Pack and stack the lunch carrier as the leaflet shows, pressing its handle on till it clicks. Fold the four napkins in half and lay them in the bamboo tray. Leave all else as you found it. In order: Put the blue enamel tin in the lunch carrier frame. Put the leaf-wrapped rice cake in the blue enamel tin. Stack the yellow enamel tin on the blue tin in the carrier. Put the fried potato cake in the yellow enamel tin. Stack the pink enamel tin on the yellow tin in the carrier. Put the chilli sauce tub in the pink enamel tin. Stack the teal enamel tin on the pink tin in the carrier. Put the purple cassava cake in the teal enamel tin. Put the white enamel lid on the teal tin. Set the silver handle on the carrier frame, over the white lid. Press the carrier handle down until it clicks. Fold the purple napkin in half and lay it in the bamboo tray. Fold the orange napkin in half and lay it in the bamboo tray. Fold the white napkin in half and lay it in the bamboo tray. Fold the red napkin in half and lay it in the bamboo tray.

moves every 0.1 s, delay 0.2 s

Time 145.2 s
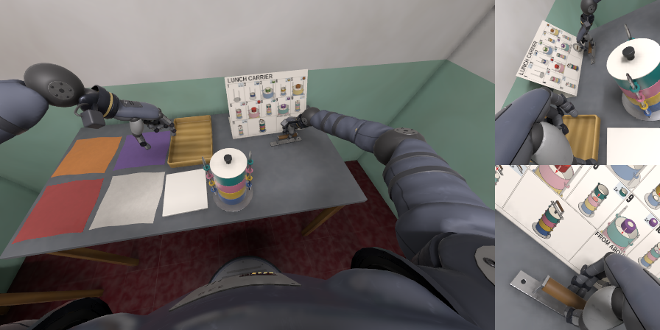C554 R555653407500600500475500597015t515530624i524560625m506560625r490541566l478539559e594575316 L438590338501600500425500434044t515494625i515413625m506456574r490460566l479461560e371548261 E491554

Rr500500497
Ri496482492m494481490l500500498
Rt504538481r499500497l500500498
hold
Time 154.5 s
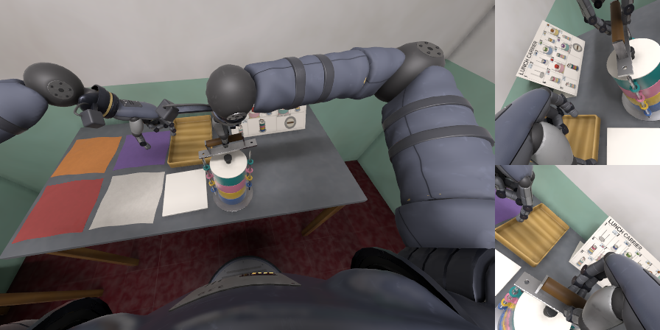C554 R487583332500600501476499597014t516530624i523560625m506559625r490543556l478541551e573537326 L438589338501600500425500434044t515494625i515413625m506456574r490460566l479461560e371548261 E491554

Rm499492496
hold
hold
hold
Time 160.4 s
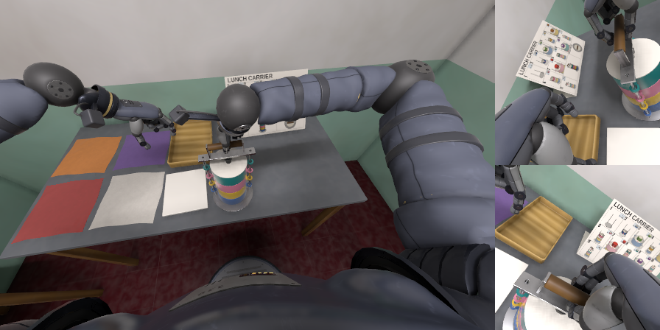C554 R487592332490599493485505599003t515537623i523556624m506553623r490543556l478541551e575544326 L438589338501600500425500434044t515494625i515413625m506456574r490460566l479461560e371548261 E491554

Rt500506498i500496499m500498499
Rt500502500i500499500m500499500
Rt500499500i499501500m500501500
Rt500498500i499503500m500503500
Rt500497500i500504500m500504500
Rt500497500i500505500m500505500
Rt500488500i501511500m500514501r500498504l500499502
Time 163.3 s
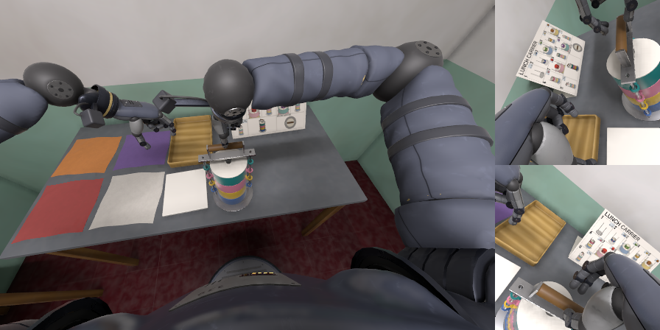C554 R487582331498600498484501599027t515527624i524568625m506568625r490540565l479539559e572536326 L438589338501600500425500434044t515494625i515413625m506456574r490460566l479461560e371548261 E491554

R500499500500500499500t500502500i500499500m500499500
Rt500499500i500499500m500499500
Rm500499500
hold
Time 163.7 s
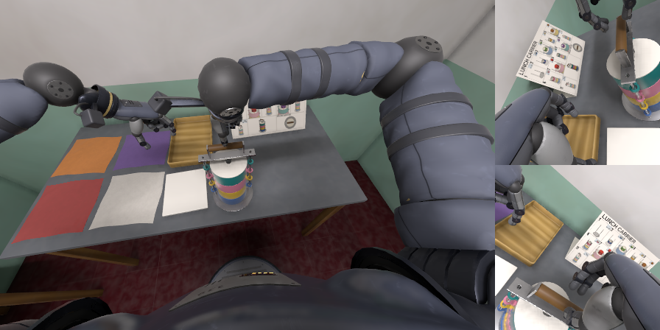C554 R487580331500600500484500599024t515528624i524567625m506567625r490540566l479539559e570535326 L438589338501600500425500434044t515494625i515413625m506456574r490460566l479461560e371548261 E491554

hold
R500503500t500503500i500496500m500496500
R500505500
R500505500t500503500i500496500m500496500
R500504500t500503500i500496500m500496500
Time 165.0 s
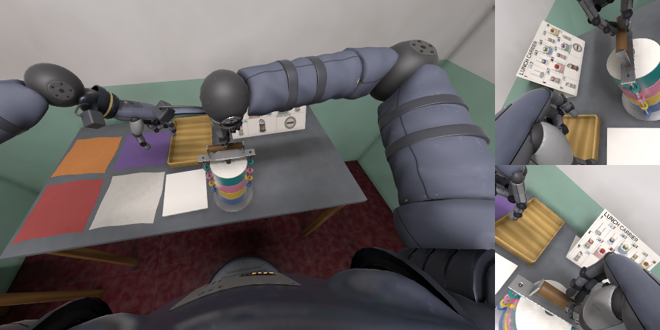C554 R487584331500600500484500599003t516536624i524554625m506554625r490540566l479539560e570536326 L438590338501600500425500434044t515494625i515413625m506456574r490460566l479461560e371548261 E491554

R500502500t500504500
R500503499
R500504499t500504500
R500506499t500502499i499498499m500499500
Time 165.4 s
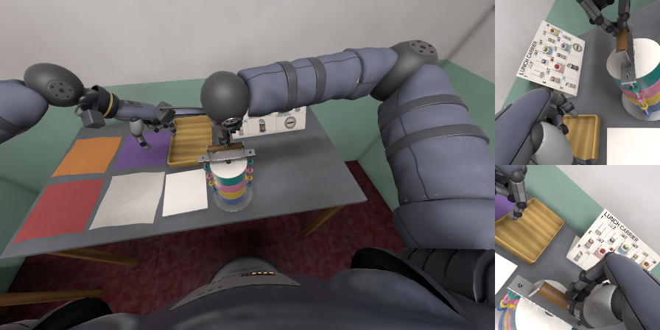C554 R487585331500600500484500599000t515539624i524551625m506551625r490540566l479539560e570536326 L438590338501600500425500434044t515494625i515413625m506456574r490460566l479461560e371548261 E491554

R500507499t501511496i498494498m500495498r500500498l500500498
R500508498t502521491i497489496m499490496r500500497
R500509498t503527487i496487494m499488494l501500497
R500510498r500500497
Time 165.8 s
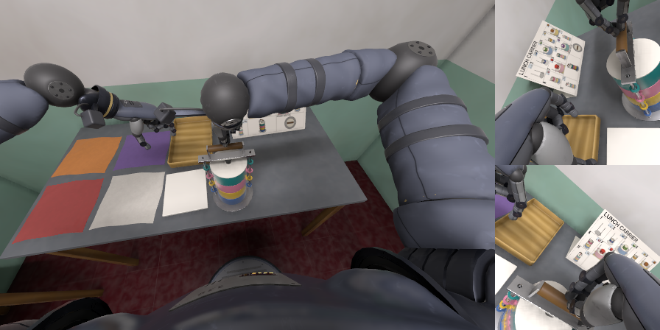C554 R487585332500600501484499599000t515541624i523549625m506550624r490540565l479539558e570537326 L438590338501600500425500434044t515494625i515413625m506456574r490460566l479461560e371548261 E491554

R501512499r500500497l501501498
Rl501501498
R503512500r500500497l500500498
Rl500500498
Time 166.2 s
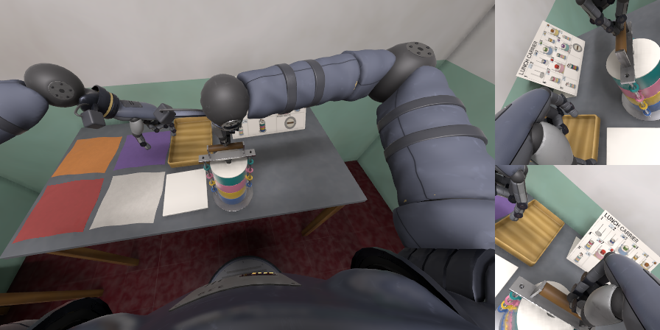C554 R487585332499600501484499599000t512543623i520549625m503548623r490540561l479540556e570537327 L438590339501600500425501434044t515494625i515413625m506456574r490460566l479461560e371548261 E491554

Rr500501497l500500498
Rl500501498
Rt506522490m502491496r500501498l500501498
R503507499t505519492i501490496m502492497r500501499
R503504499t505517493i501491496m502493497l500501499
R502500499t504515494i501492497m501494498r499501499
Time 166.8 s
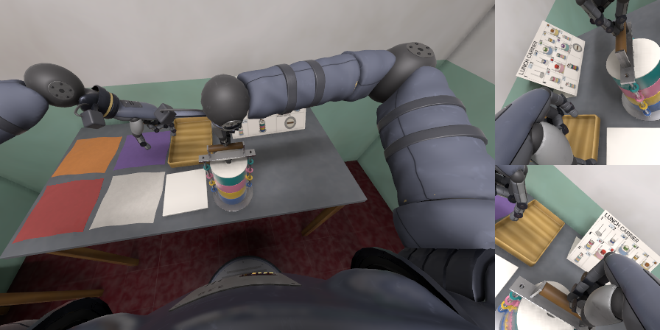C554 R487586332499600501484499599000t513543623i520549625m503548623r490541557l478541552e570537327 L438590339501600500425500434044t515494625i515413625m506456574r490460566l479461560e371548261 E491554

R500496498t502514494
R500495499t501509496i499497498m500499498r500500501l500499501
R500496500t500501500i500503500m500504500r500499504l501497503
Rt500487501i500515500m501516501r500498508l501498507
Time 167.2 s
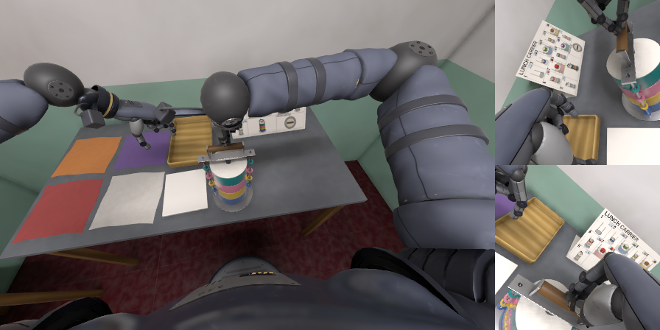C554 R487585331500600500484500599000t515543623i524549625m506548624r490542556l478542551e570537326 L438589338501600500425500434044t515494625i515413625m506456574r490460566l479461560e371548261 E491554

Rt500480501i501517501m500516501r500499507l501499505
Ri500517500m500517501l500500503
Rr500500502l500500502
R500500499r500500502
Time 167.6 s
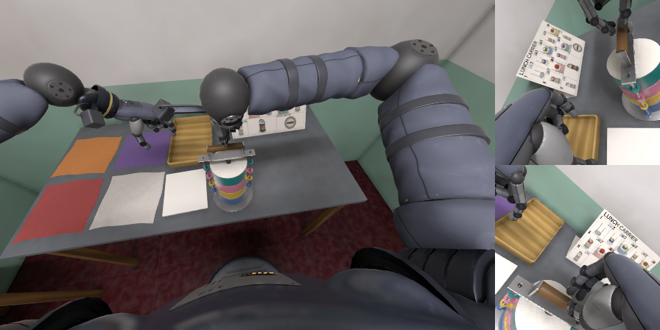C554 R487584331500600500484500599013t515533624i524561625m506561625r490540563l479539557e570536326 L438589338501600500425500434044t515494625i515413625m506456574r490460566l479461560e371548261 E491554

Rl500500502
hold
hold
hold
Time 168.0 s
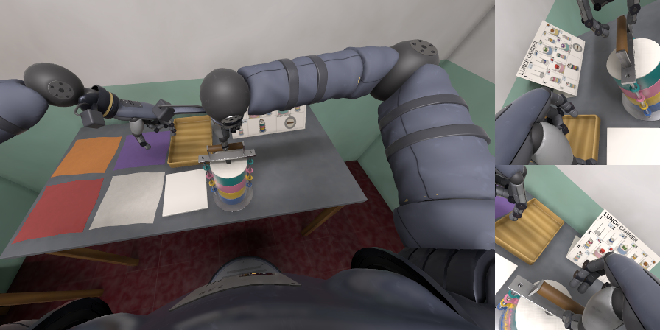C554 R487584331500600500484500599033t515523624i524570625m506571625r490540566l478539559e570536326 L438589338501600500425500434044t515494625i515413625m506456574r490460566l479461560e371548261 E491554

hold
R500501500
R500503500
R500505500
R500506500
R500506500
R500507500
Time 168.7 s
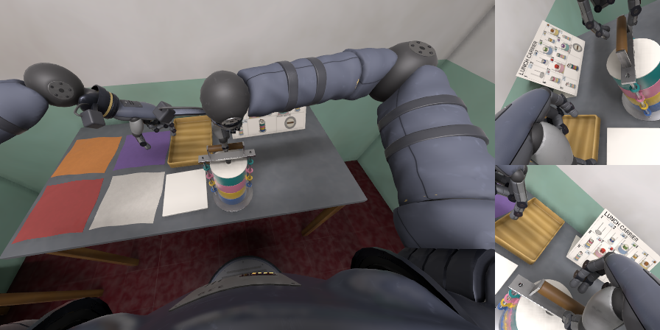C554 R487585331500600500484500599033t515523624i524570625m506571625r490540566l478539560e570537326 L438589338501600500425500434044t515494625i515413625m506456574r490460566l479461560e371548261 E491554

R501508499
R501507499
R500505500
R500504500
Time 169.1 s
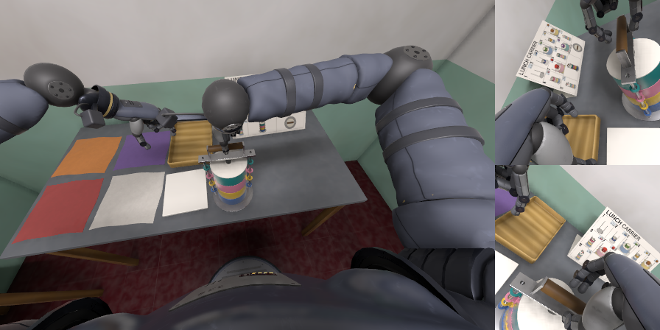C554 R487588331500600500484500599033t515523624i524570625m506571625r490540566l478539560e570539326 L438590338501600500425500434044t515494625i515413625m506456574r490460566l479461560e371548261 E491554

R500502500
hold
hold
Rt500508500i500493500m500491500
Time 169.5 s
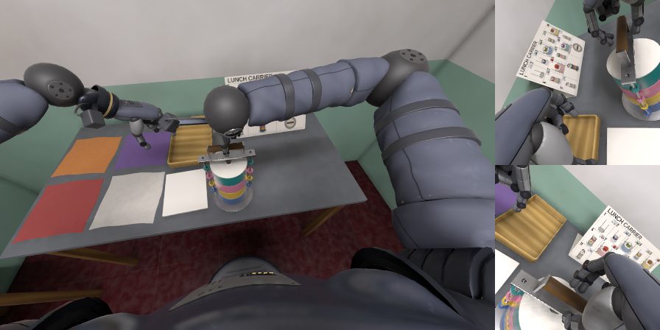C554 R487590331500600500484500599033t515523624i524570625m506571625r490540566l478539560e570540327 L438590338501600500425500434044t515494625i515413625m506456574r490460566l479461560e371548261 E491554

Rt500511500i500489500m500488500
Rt500511500i500489500m500489500
Rt500503499i499499500m500498499r500500499l501500499
Rt501507497i499499498m500497497r500500497l501500498
Rt501513496i498496498m500495497l501500497
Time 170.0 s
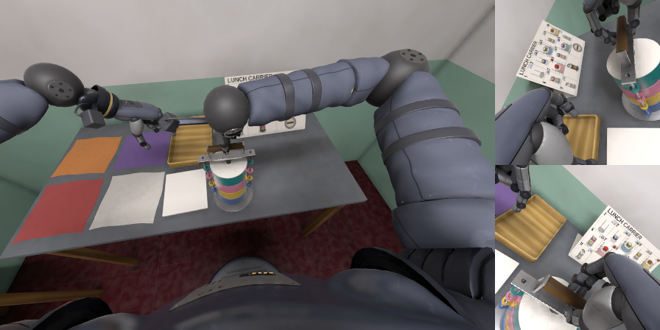C554 R487590331500600500484500599017t515530625i524562626m506562626r490540566l478539560e570540326 L438590338501600500425500434044t515494625i515413625m506456574r490460566l479461560e371548261 E491554

Rr500500497
Ri499495499m500494498r500500497l501500497
Ri500494498m499493497r500500497
Rr500500497l500500498
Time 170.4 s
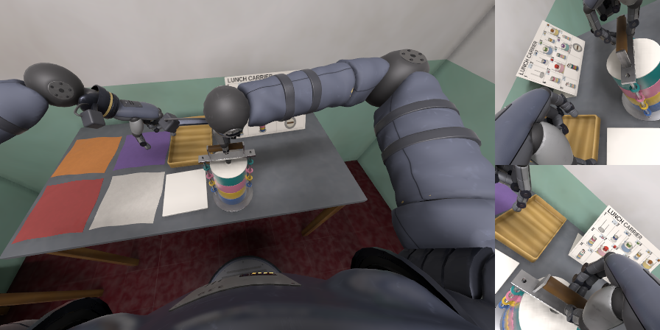C554 R487590331500600500484500599016t515532624i523563625m507562625r490540563l479539557e570540327 L438590338501600500425500434044t515494625i515413625m506456574r490460566l479461560e371548261 E491554

Rt501512496r500500497l500500498
hold
Ri499495499r500501497l500501498
hold
hold
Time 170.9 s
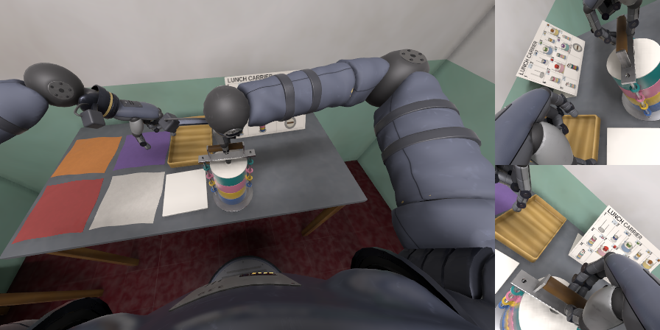C554 R487590331500600500484500599015t515532624i524562625m506562625r490540559l479539553e570540327 L438590338501600500425500434044t515494625i515413625m506456574r490460566l479461560e371548261 E491554

R500499500r500501499l500501499
R500498500
R500497500
R500496500m500494498r499501499l500501499
R500495500
hold
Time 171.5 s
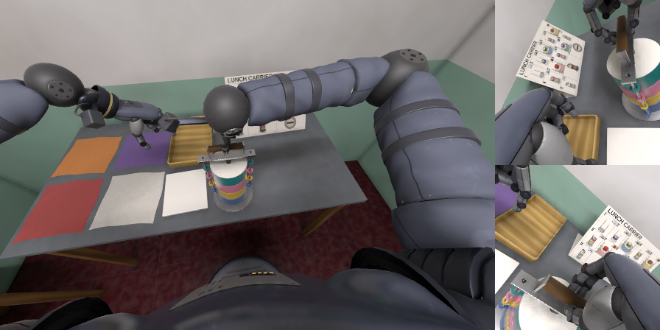C554 R487590331500600500484500599015t515532624i524562625m506562625r490542557l478541551e570540326 L438590338501600500425500434044t515494625i515413625m506456574r490460566l479461560e371548261 E491554

hold
hold
hold
hold
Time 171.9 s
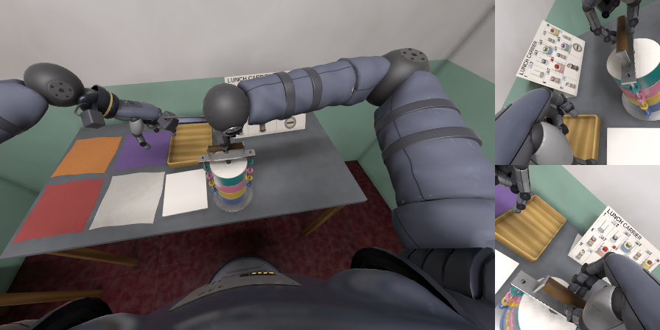C554 R487589331500600500484500599015t515532624i524562625m506562625r490542556l478542551e570539326 L438589338501600500425500434044t515494625i515413625m506456574r490460566l479461560e371548261 E491554

R500497500
hold
R500496500
hold
Rt500512497i499495499m500494498r500501500
Rt499504499i500498499m500497499l500500501
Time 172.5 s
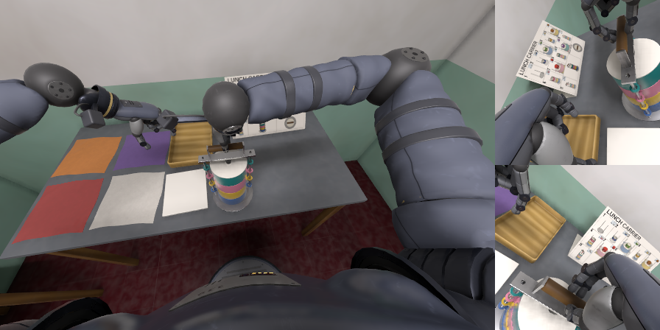C554 R487588331500600500484500599014t515533623i523561625m506561625r490542556l478542551e570539326 L438590338501600500425500434044t515494625i515413625m506456574r490460566l479461560e371548261 E491554

R501501500t499502500i500499500m500498499r500500502l501499502
Rr500499503l501499503
Rr500499502l501500501
Rt500501500i500499500m500499500r500500499l500500499
Rt500499500i500501500m500501501
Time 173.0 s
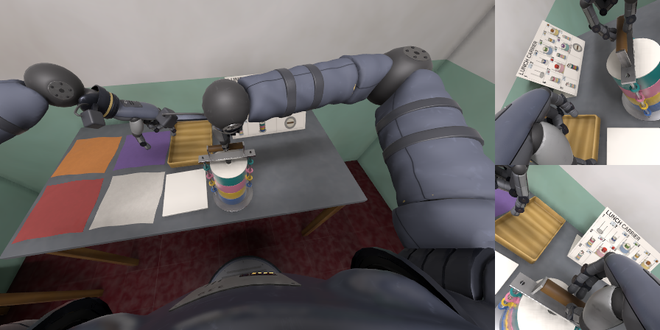C554 R487587331500600500484500599012t515534624i524561625m506560625r490542558l478541553e570539326 L438590338501600500425500434044t515494625i515413625m506456574r490460566l479461560e371548261 E491554

Rt500498500i500502500m500502500l499500499
Rt500497500i500504500m500503500r500501499l500501499
Rt500496500i500505500m500505500
R500500500t500488500i500510500m500512500r500499504l501499503
Ri500509500r500499504
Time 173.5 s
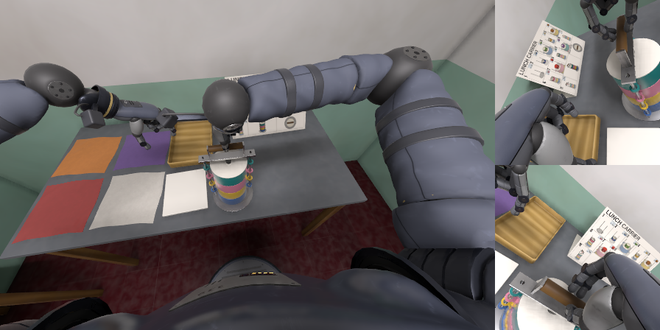C554 R488588331500600500484500599017t515531624i524564625m506563625r490543557l478542551e570539326 L438590338501600500425500434044t515494625i515413625m506456574r490460566l479461560e371548261 E491554

Rl501498506
Ri500503500r500498504l500500503
Rr500498504l500500503
Rt500499501l500500502
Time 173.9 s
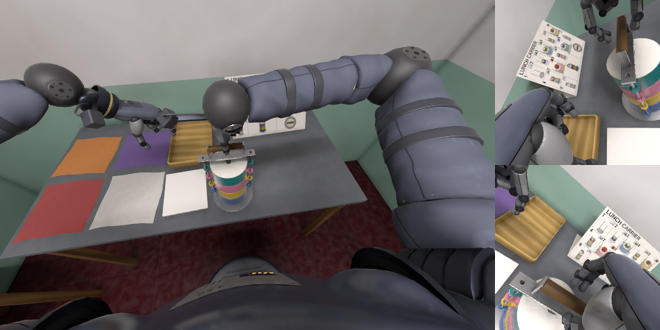C554 R487588331500600500484500599038t515521624i524573625m506574625r490542560l478540555e570539326 L438590338501600500425500434044t515494625i515413625m506456574r490460566l479461560e371548261 E491554

Rr500500502
Rr500500502
Rl501500501
R500499500t500499500i500501500m500501500
R500496500l500499501
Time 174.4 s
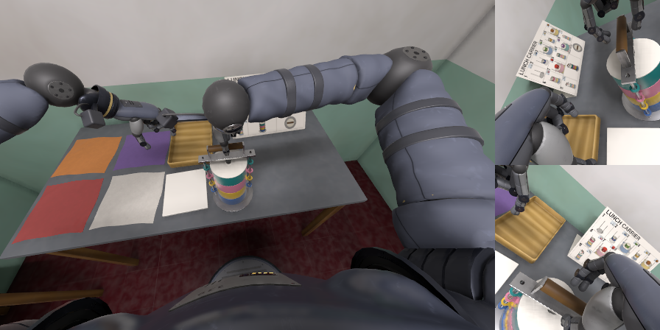C554 R487588331500600500484500599040t515519625i524574625m506574625r490540565l478540559e570539326 L438590338501600500425500434044t515494625i515413625m506456574r490460566l479461560e371548261 E491554

R500493500t500497500i500503500m500503500r500501500
R500487500e500489498
R501482500t500497500i500504500m500503500
R504480501m500502500l501500500
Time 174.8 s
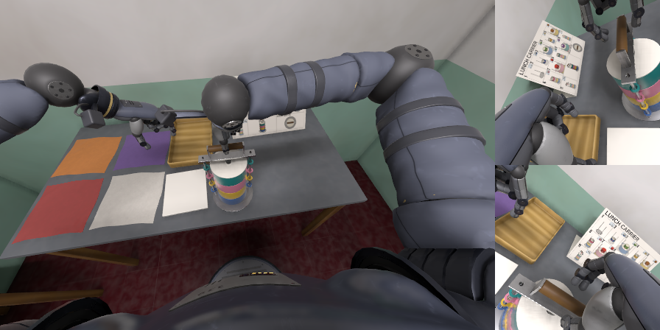C554 R487585331500600500484500599045t515517625i524577625m506577625r490540566l478539560e570536326 L438590338501600500425500434044t515494625i515413625m506456574r490460566l479461560e371548261 E491554

R509481504t500498500m500502500
R518484509
R524487512
R525490511
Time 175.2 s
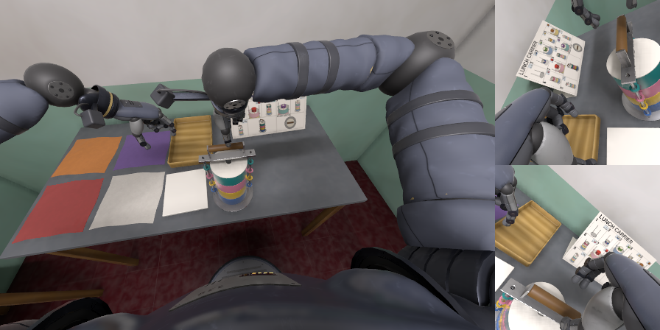C554 R490577333500600500484500599049t515515625i524579625m506579625r490540566l479539560e573533325 L438590338501600500425500434044t515494625i515413625m506456574r490460566l479461560e371548261 E491554

R521492509
R514494507
R508496504
hold
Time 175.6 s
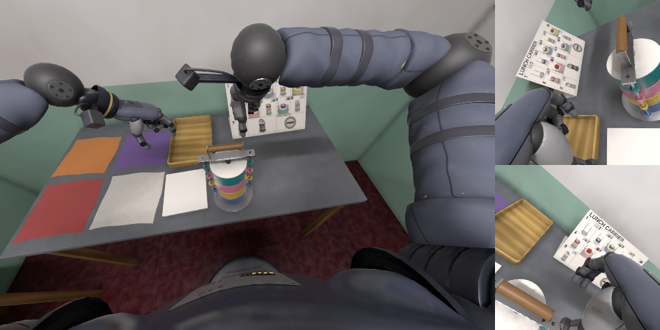C554 R500573337500600500484500599050t515514625i524579625m506579625r490540566l479539560e583533322 L438589338501600500425500434044t515494625i515413625m506456574r490460566l479461560e371548261 E491554

R501500500
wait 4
R500501500
hold
hold
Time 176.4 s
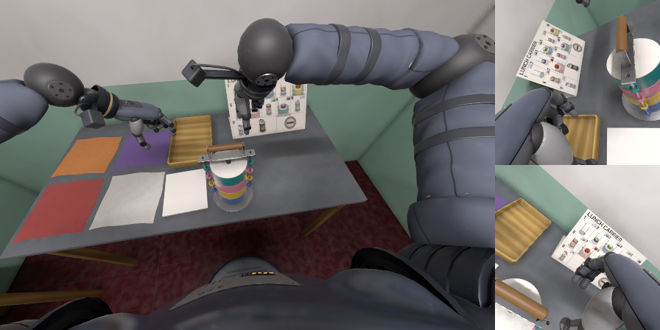C554 R501573338500600500484500599050t515514625i524579625m506579625r490540566l479539560e586533321 L438590338501600500425500434044t515494625i515413625m506456574r490460566l479461560e371548261 E491554

hold
B500500502
B501500507
B502500516
B502500525
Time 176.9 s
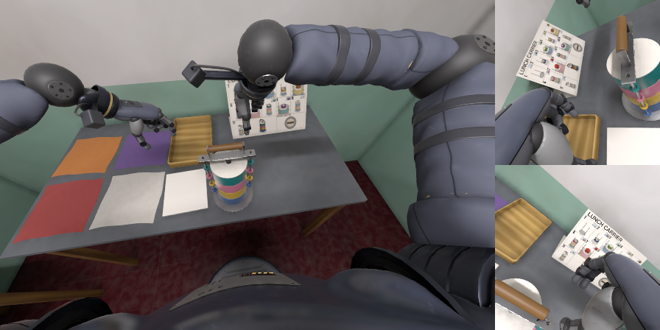C554 R501573338500600500484500599050t515514625i524579625m506579625r490540566l479539560e586533321 L438589338501600500425500434044t515494625i515413625m506456574r490460566l479461560e371548261 E491554

R498500500 B503500533
L498500499 B504500540
B505500547
B505500553
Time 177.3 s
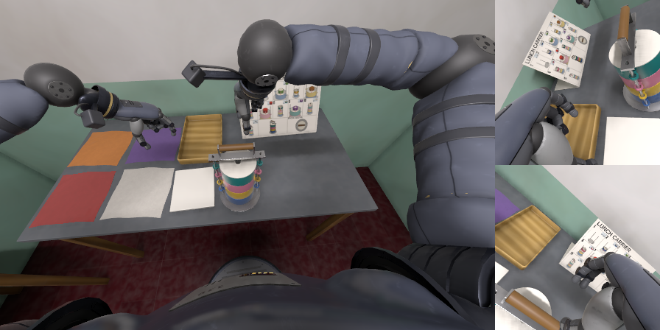C554 R501573338500600500484500599050t515514625i524579625m506579625r490540566l479539560e587533320 L438589338500600500425500434044t515494625i515413625m506456574r490460566l479461560e372548263 E491554

R499500500500499500500 B506500559
B506500565
L499500499 B507500571
B507501575
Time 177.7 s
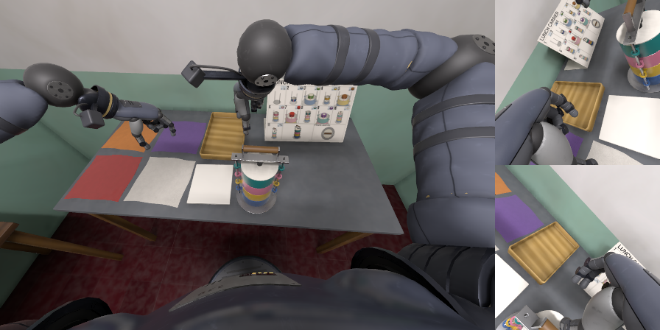C554 R501573338500600500483500599050t515514625i524579625m506579625r490540566l479539560e588533319 L438589338500600500425500434044t515494625i515413625m506456574r490460566l479461560e372548263 E491554

B508501578
B508501580
B508501581
B508501582
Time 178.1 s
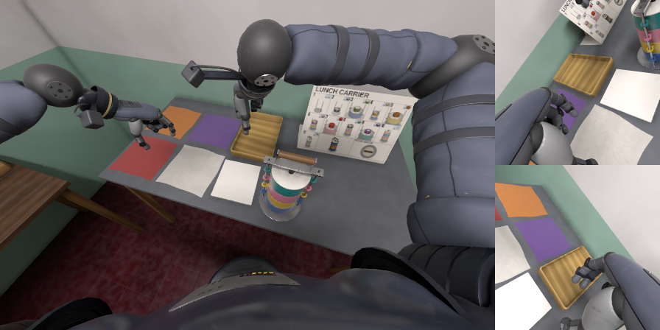C554 R501573338500600500483500599050t515514625i524579625m506580625r490540566l479539560e589533319 L437590338501600500425500434044t515494625i515413625m506456574r490460566l479461560e372548264 E491554

B508501583
B508501583
B508501581
B508501578
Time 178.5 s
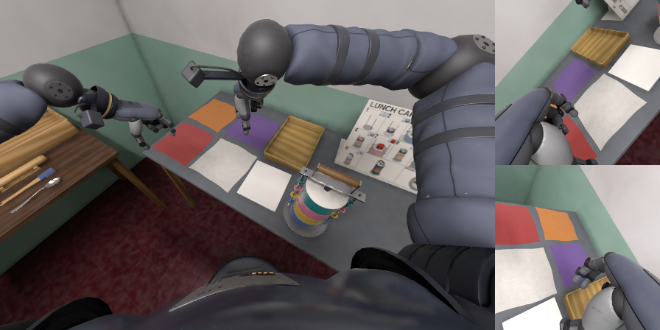C554 R501573338500600500483500599050t515514625i524579625m506580625r490540566l479539560e589533318 L437590338501600500425500434044t515494625i515413625m506456574r490460566l479461560e372548264 E491554

B507501574
B507501570
B507501566
B506501561
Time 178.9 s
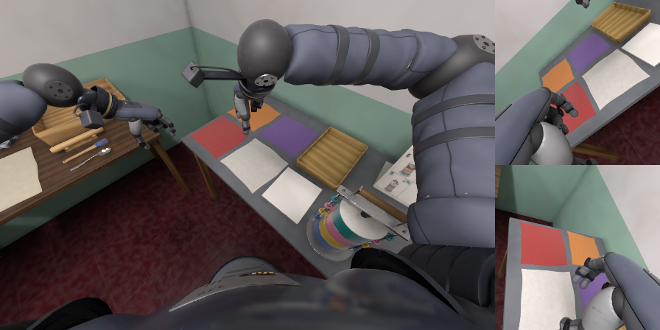C554 R501573338500600500483500599050t515514625i524579625m506580625r490540566l479539560e586533321 L437590338501600500425500434044t515494625i515413625m506456574r490460566l479461560e371548260 E491554

B505501554
B504500547
B504500541
L502499500 B503500534
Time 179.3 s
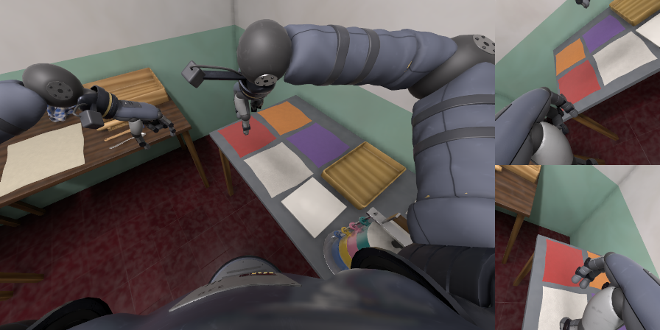C554 R501573338500600500483500599050t515514625i524579625m506580625r490540566l479539560e588533320 L438590338501600500425500434044t515494625i515413625m506456574r490460566l479461560e372548262 E491554

R501500500 B502500526
B502500517
R502499500 L502500500 B501500509
B503500503
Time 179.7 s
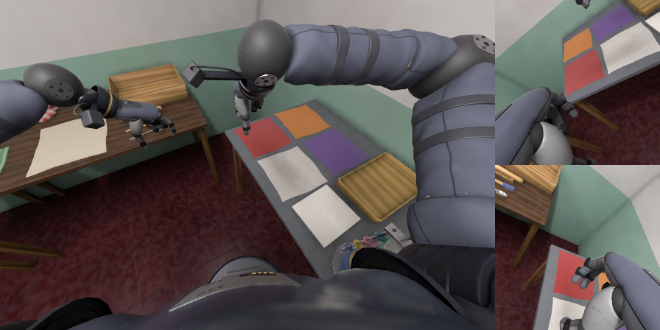C554 R501573338500600500483500599050t515514625i524579625m506580625r490540566l479539560e586533321 L438590338501600500425500434044t515494625i515413625m506456574r490460566l479461560e371548261 E491554

R502500500 L501500500 B509500500
B520500499
B530500499
B540500498
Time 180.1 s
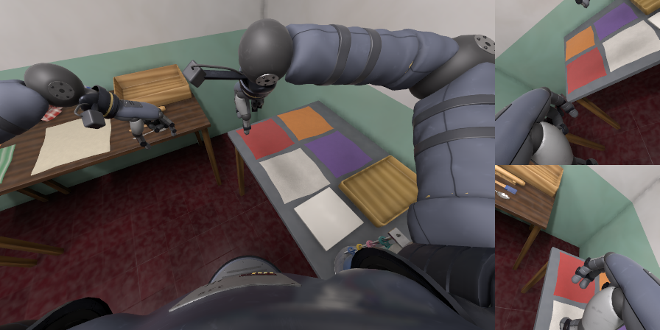C554 R501572338500600501483499599050t515514625i524579625m506579625r490540566l479539560e586533323 L438589339500600500425501434044t515494625i515413625m506456574r490460566l479461560e371549262 E491554

B548500498
R500501502500501500500 B555500498
B561500499
B565500499
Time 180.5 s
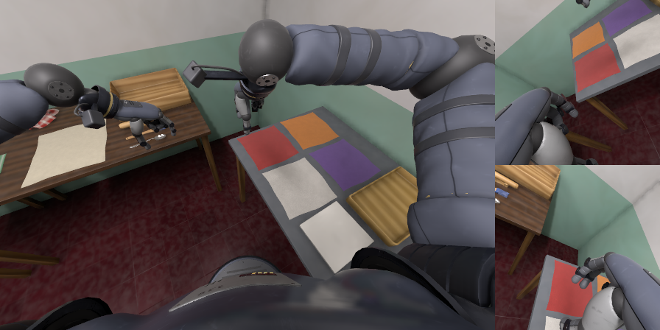C554 R501573338500600500484500599050t515514625i524579625m506580625r490540566l479539560e586533319 L438590338501600500425500434044t515494625i515413625m506456574r490460566l479461560e371548258 E491554

B567500499
B567500500
B566500500
B563500500
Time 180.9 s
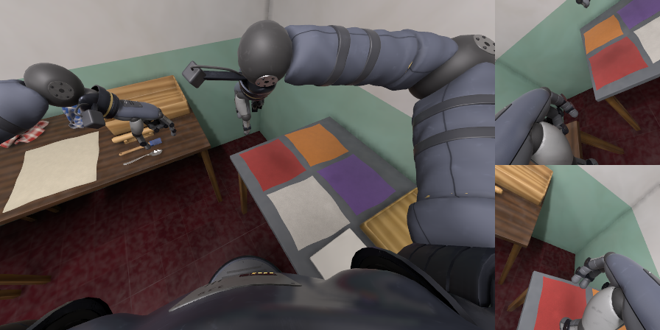C554 R501573338500600500484500599050t515514625i524579625m506580625r490540566l479539560e586533318 L438590338501600500425500434044t515494625i515413625m506456574r490460566l479461560e372548257 E491554

B558500500
B552500500
B544500500
B535500500
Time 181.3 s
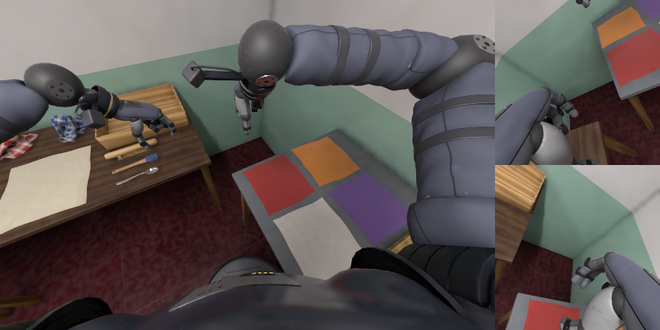C555 R501573338500600500484500599050t515514625i524579625m506580625r490540566l479539560e586533318 L438590338501600500425500434044t515494625i515413625m506456574r490460566l479461560e371548257 E491554

B526500500
B516500500
B506500499
B501500495
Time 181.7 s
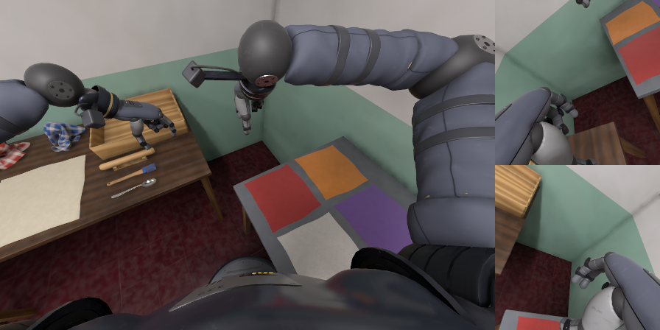C555 R501573338500600500484500599050t515514625i524579625m506580625r490540566l479539560e586533321 L438590338501600500425500434044t515494625i515413625m506456574r490460566l479461560e371548260 E491554

B501500489
B504500480
L501501502 B506500471
R501501503 B508500463
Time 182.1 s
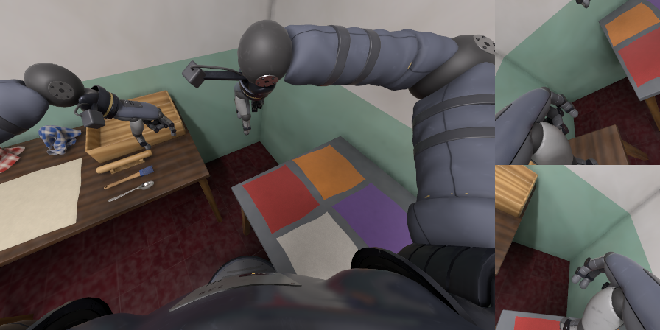C554 R501573338500600501484500599050t515514625i524579625m506580625r490540566l479539560e585533323 L438589339501600500425501434044t515494625i515413625m506456574r490460566l479461560e371549260 E491554

R502500501 L502500502 B509500456
B510500449
B511499443
R501500500 B513499437
